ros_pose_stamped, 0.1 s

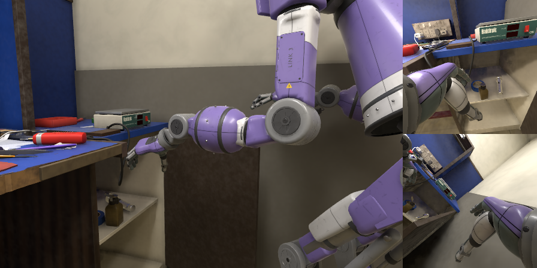R 402 -5 403, 66 22 -72, 52 57 64, 96, tips 15 -12 123, 21 106 124, 4 106 125, -13 107 122. L 438 421 261, 50 -11 -86, -53 -82 -20, 81, tips 15 1 125, 21 -95 125, 4 -95 125, -12 -96 122. Camera -426 656 492, 89 -43 -15, -44 -90 0
right_pose: {position: {x: 0.4021, y: -0.0047, z: 0.4031}, orientation: {x: 0.389, y: 0.842, z: 0.255, w: 0.274}}
right_gripper: {position: 0.0960}
right_thumb: {thumb_x: 0.0150, thumb_y: -0.0121, thumb_z: 0.1230}
right_index: {index_x: 0.0211, index_y: 0.1057, index_z: 0.1242}
right_middle: {middle_x: 0.0040, middle_y: 0.1064, middle_z: 0.1253}
right_ring: {ring_x: -0.0125, ring_y: 0.1068, ring_z: 0.1216}
left_pose: {position: {x: 0.4384, y: 0.4210, z: 0.2607}, orientation: {x: -0.919, y: 0.295, z: -0.262, w: 0.024}}
left_gripper: {position: 0.0810}
left_thumb: {thumb_x: 0.0150, thumb_y: 0.0012, thumb_z: 0.1247}
left_index: {index_x: 0.0210, index_y: -0.0949, index_z: 0.1253}
left_middle: {middle_x: 0.0040, middle_y: -0.0946, middle_z: 0.1253}
left_ring: {ring_x: -0.0125, ring_y: -0.0957, ring_z: 0.1216}

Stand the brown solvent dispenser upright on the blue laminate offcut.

right_pose: {position: {x: 0.4030, y: -0.0052, z: 0.3834}, orientation: {x: 0.390, y: 0.841, z: 0.257, w: 0.274}}
right_thumb: {thumb_x: 0.0149, thumb_y: -0.0120, thumb_z: 0.1231}
right_index: {index_x: 0.0211, index_y: 0.1056, index_z: 0.1243}
right_middle: {middle_x: 0.0039, middle_y: 0.1063, middle_z: 0.1253}
right_ring: {ring_x: -0.0126, ring_y: 0.1067, ring_z: 0.1216}
left_pose: {position: {x: 0.4396, y: 0.4214, z: 0.2411}, orientation: {x: -0.918, y: 0.294, z: -0.266, w: 0.023}}
left_gripper: {position: 0.0809}
left_thumb: {thumb_x: 0.0151, thumb_y: 0.0005, thumb_z: 0.1249}
left_index: {index_x: 0.0210, index_y: -0.0946, index_z: 0.1259}
left_middle: {middle_x: 0.0041, middle_y: -0.0942, middle_z: 0.1253}
left_ring: {ring_x: -0.0125, ring_y: -0.0959, ring_z: 0.1216}
